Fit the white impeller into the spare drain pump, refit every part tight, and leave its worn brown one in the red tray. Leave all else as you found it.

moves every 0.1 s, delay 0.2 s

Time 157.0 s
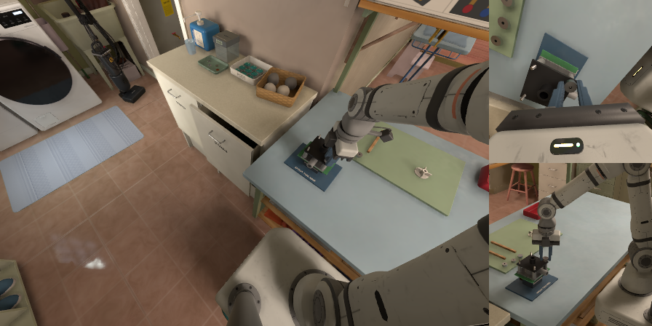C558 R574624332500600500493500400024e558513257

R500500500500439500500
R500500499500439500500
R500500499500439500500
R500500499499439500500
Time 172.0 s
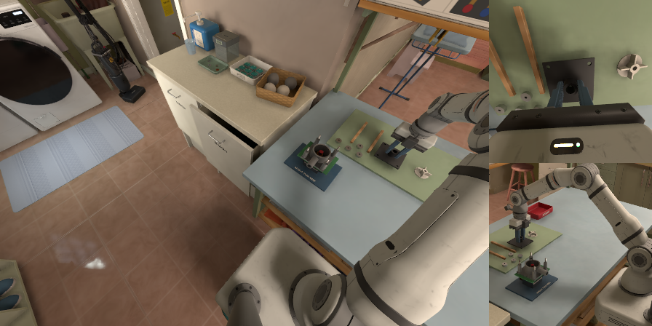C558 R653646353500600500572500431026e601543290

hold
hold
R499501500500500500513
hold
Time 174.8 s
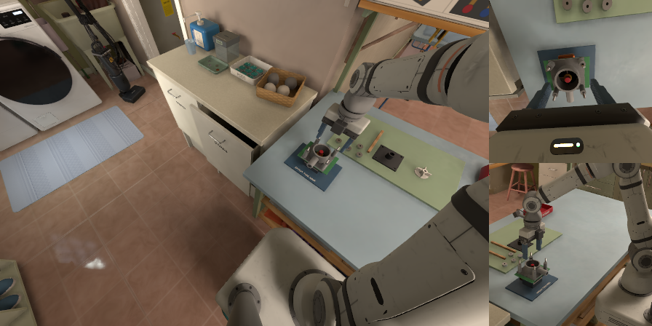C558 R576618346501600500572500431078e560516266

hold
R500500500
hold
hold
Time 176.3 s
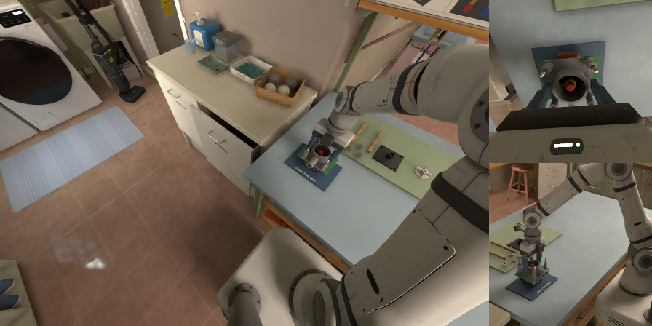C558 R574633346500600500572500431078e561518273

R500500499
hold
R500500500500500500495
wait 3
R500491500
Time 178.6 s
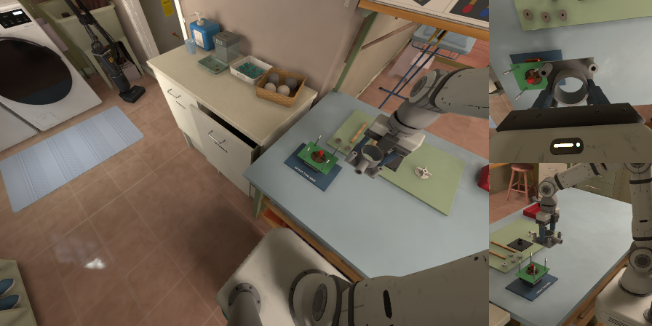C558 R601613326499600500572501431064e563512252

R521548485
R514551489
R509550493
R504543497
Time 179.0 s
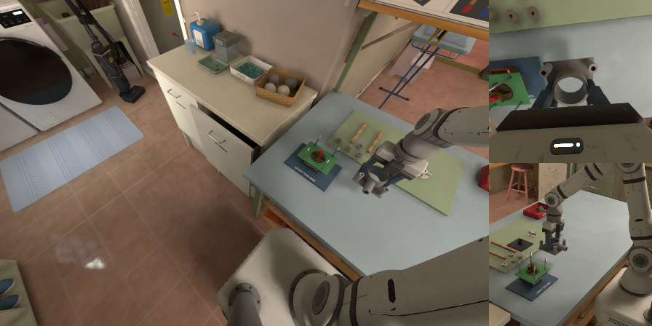C558 R612632318500600500572500431064e570514257

R501533499
R500522499
R500513499
R500506500
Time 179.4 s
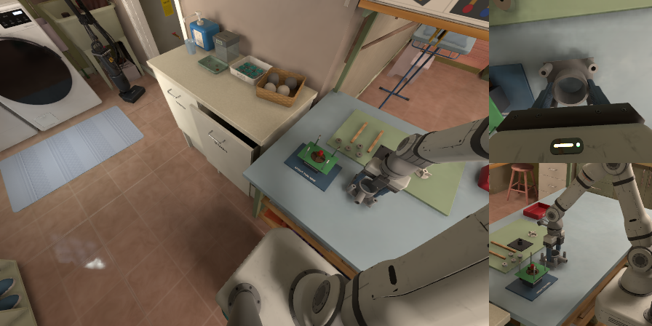C558 R613648316500600500572500431064e578519267

hold
hold
R500500500
hold
hold
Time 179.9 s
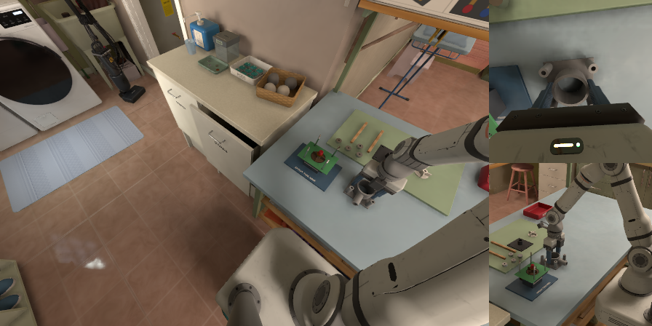C558 R614651317500600500572500431064e579520269

hold
R500500500500500500513
hold
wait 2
R500496500
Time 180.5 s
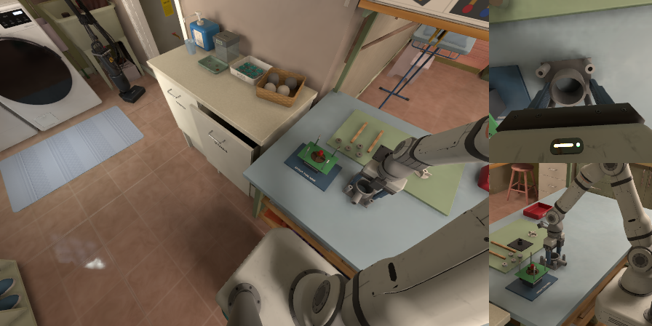C558 R613651317500600500572500431077e579520269

R500486500
R499473500
R498462502
R493456505500500500460
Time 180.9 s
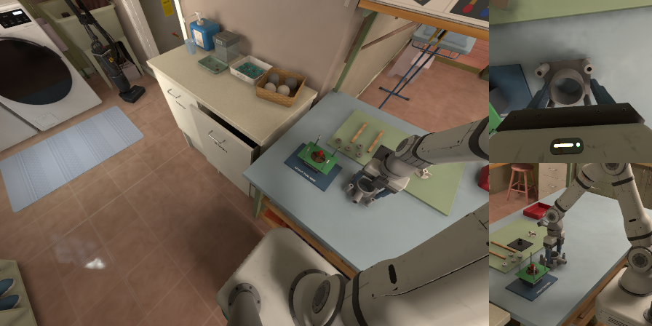C558 R613647316500600500572500431077e578519267

R485455511500500500460
R477458517500500500460
R469465523500500500460
R464472527500500500460
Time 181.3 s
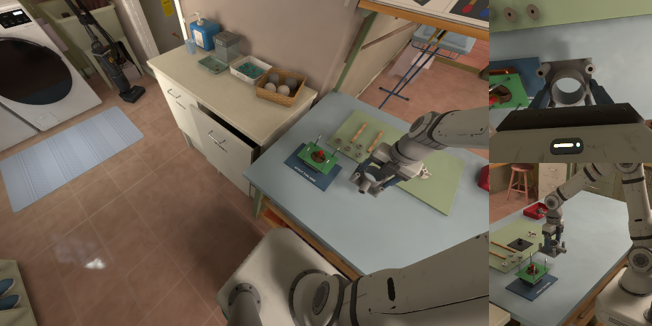C558 R609629320500600500572500431069e570515258

R461479529
R459485530
R458491531
R459497529
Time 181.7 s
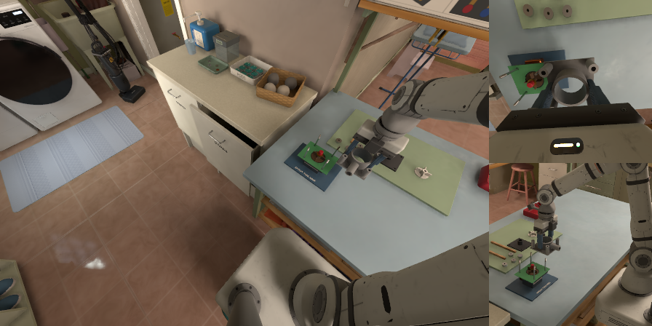C558 R594618331501600500572499431064e564513256

R464503525
R472506520
R482507514
R490506508
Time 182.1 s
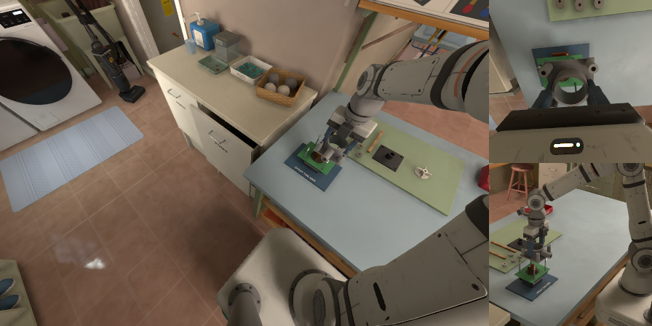C558 R578617343501600500572499431064e560514262

hold
R499503501
hold
hold
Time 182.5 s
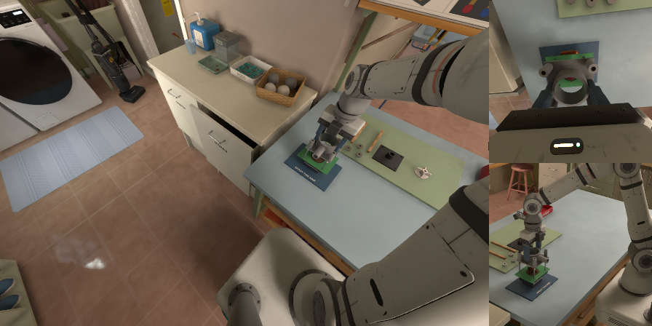C558 R574619345500600500572500431064e559515266

hold
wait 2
R501490499
R505481496
R516477488
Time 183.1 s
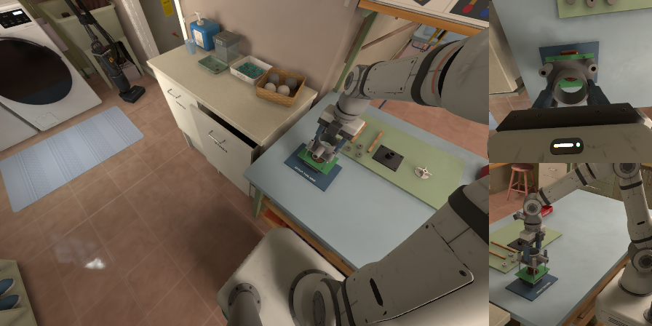C558 R574619346500600500572500431064e559515266

R529480479
R539486472
R543493468
R544503467
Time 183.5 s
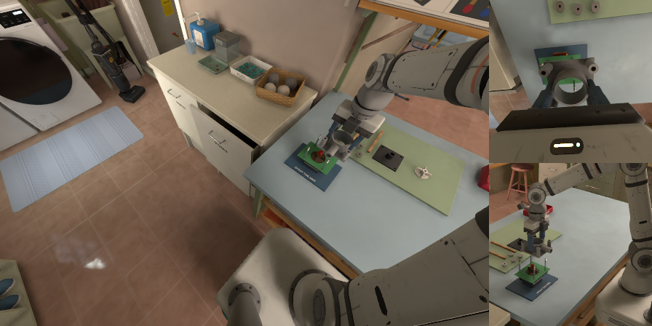C558 R582610340500600501572501431064e560513259

R544513468
R541524470
R536533474
R528542479
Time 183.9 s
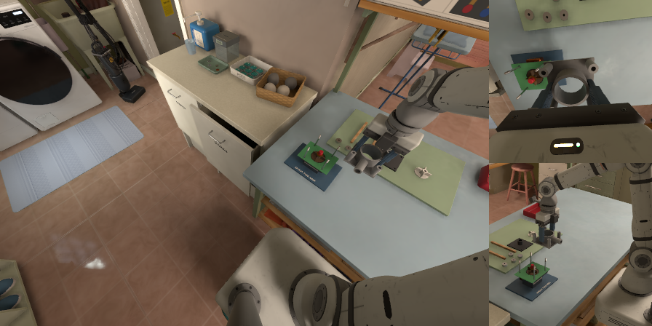C558 R598612328500600501572501431064e563512252

R521549484
R515552489
R509551493
R504544496
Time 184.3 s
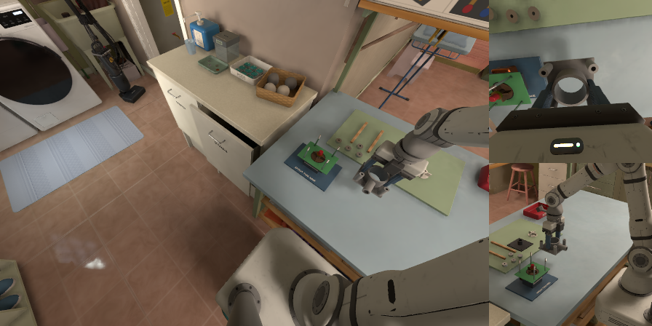C558 R611628318500600500572500431064e570514257

R502534498
R501523499
R500514500
R499506500
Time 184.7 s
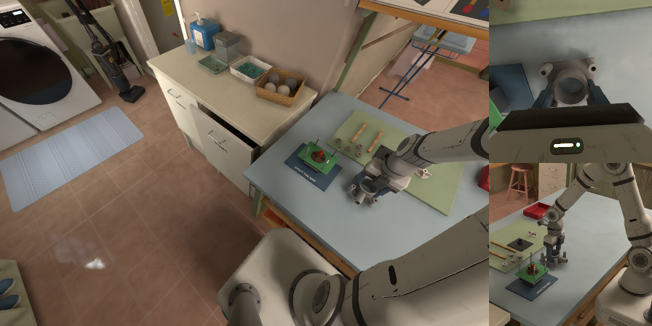C558 R614649316500600500572500431064e578519267

hold
hold
R500500499
R500500500499500500514
R500500500
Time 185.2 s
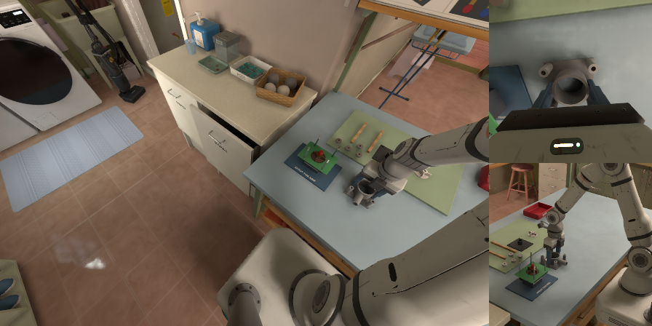C558 R613651317500600501572501431064e579520269

hold
hold
hold
hold
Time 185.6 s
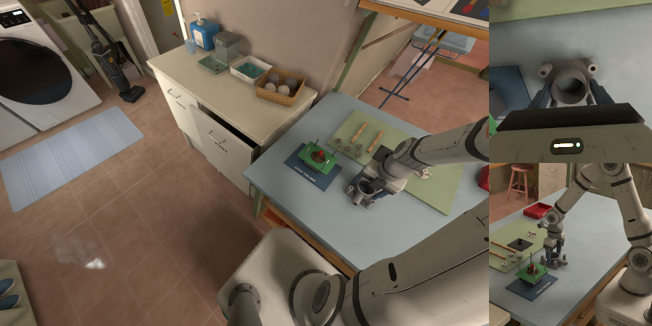C558 R613651316500600500572500431078e579520269

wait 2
R500488500
R500475500
R498463501
R495457503500500500460
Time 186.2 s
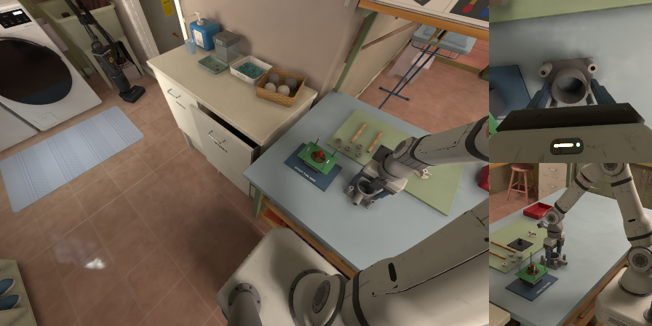C558 R613650316500600500572500431078e579520268

R488454509500500500460
R481455515500500500460
R472461521500500500460
R466468525500500500467
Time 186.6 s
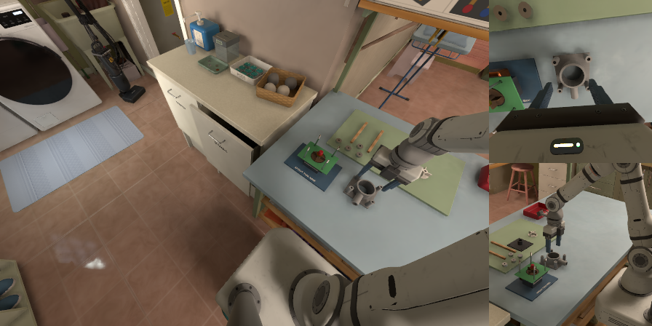C558 R611632318500600500572500431067e571515259

R461477528
R458485530
R457492531
R458497531
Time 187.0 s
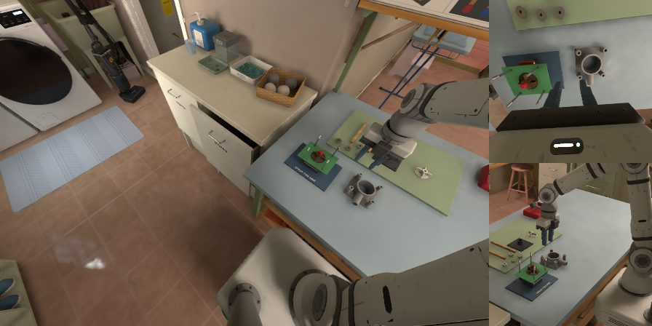C558 R598618328501600500572500431031e564513255

R463503527
R469507523
R479508516
R487508509
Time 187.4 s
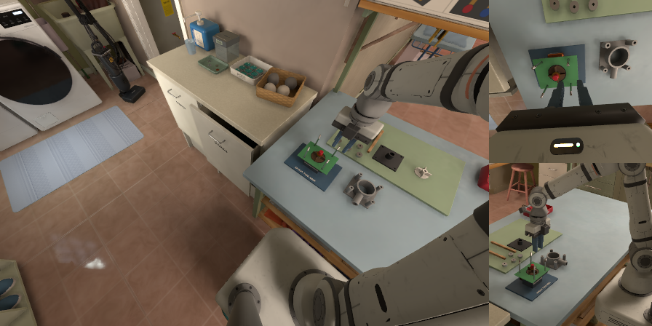C558 R580616341501600500572499431025e560514261

R494505504
hold
hold
hold
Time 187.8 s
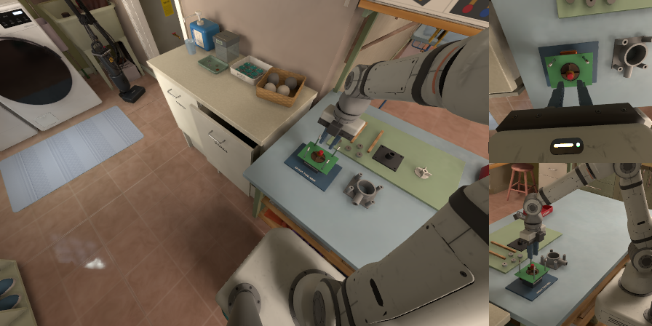C558 R574619345500600500572500431025e559515266

hold
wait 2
R500509500
R500518500
R500523500
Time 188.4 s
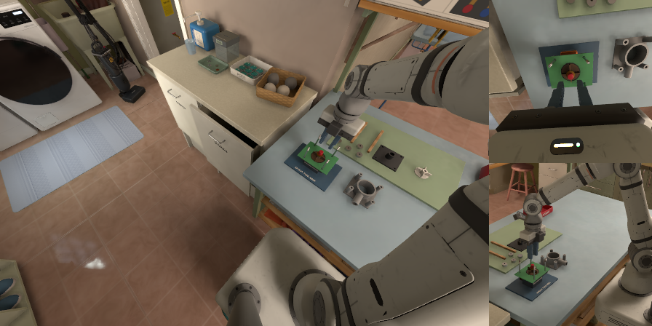C558 R574619346500600500572500431025e559515266

R500523499
R500519499
R500514500500500500484
R500508500
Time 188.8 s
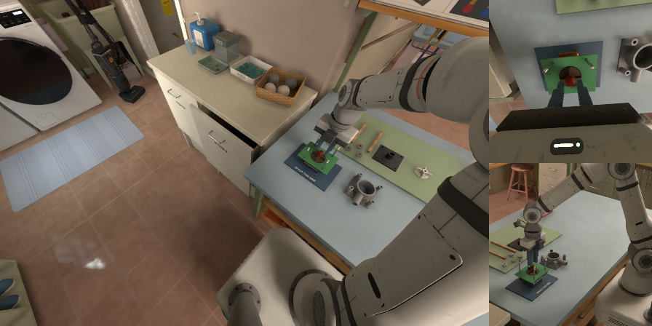C558 R574629345500600500572500431025e560517270

R500503500
hold
R500500500
hold
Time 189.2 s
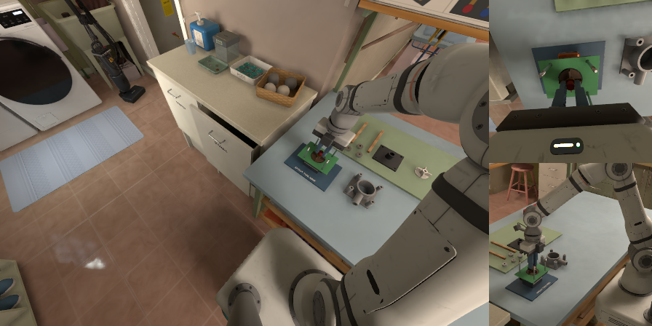C558 R574632346500600500572500431015e560518272

R500500500500500500494
hold
R500500500500500500504
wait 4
R500497500
R500494500
R500491500
R500489500
R500490499
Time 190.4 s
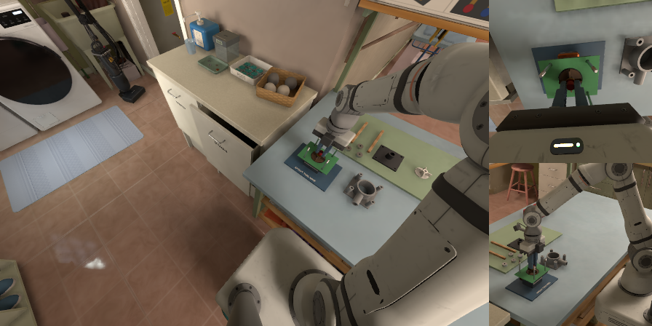C558 R574632345500600500572500431014e560518272

hold
hold
hold
R500490500
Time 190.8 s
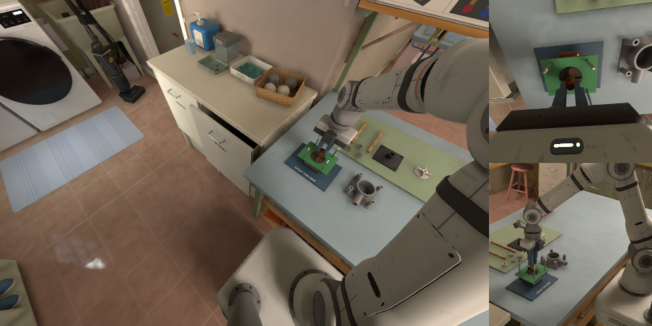C558 R574629345500600500572500431014e560517270

R500479500
R502471500
R505469500
R518478501
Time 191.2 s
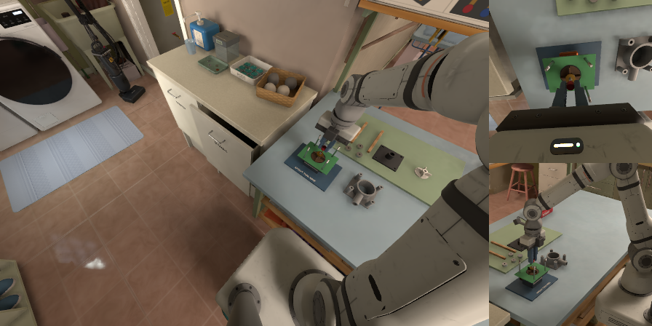C558 R574623345500600500572500431014e560516268

R533488501
R545501502
R550510502
R551516502
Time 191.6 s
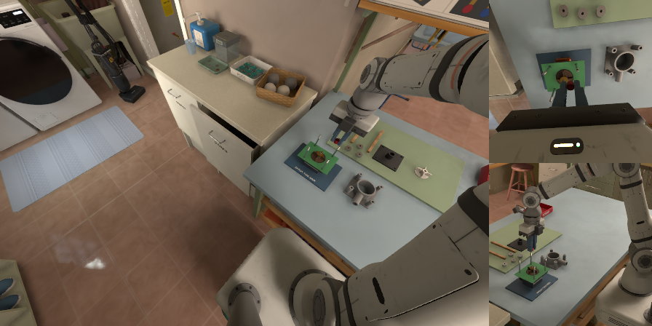C558 R584615346500600500572500431014e561515265

R550520502
R548523502
R546526502
R544529501
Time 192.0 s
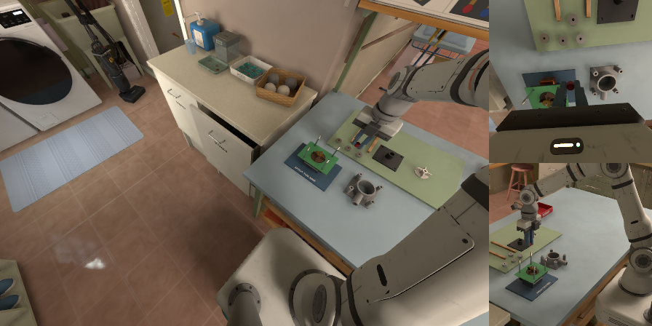C558 R605622347499600500572500431014e570519272

R542532501
R537535501
R530537501
R518534501
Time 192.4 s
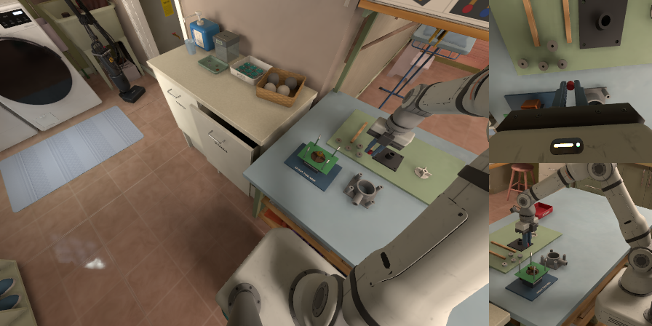C558 R623635347500600500572500431014e581526280

R508529500
R502520500
R501513500
R500506499
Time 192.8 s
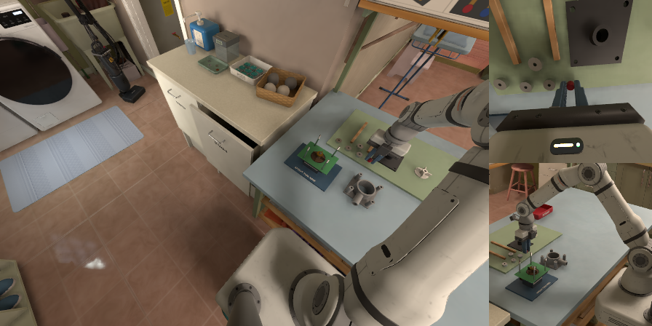C558 R630649347500600500572500431014e589533286

hold
hold
R500501500500500500511
hold
hold
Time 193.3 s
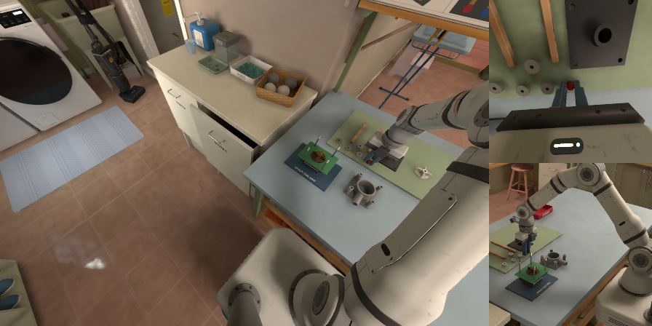C558 R630651348500600500572500431014e590534287

hold
hold
R499499499
hold
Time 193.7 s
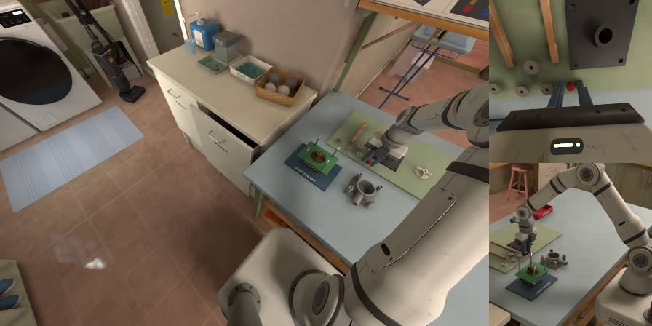C558 R630651348500600500572500431025e590534288

hold
hold
R500488500
R499474500500500500508
R493460500
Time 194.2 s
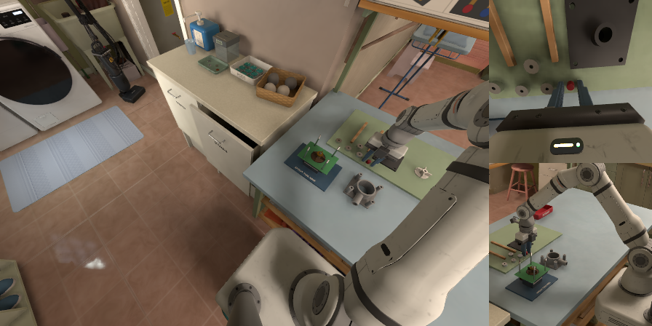C558 R630651347500600500572500431025e590534287

R485454500
R474454499
R464459499
R456468498
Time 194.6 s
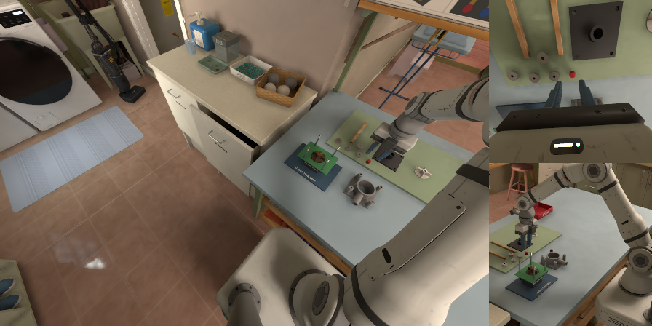C558 R628639347500600500572500431032e585528282

R452475498
R449481498
R448485498
R447491498
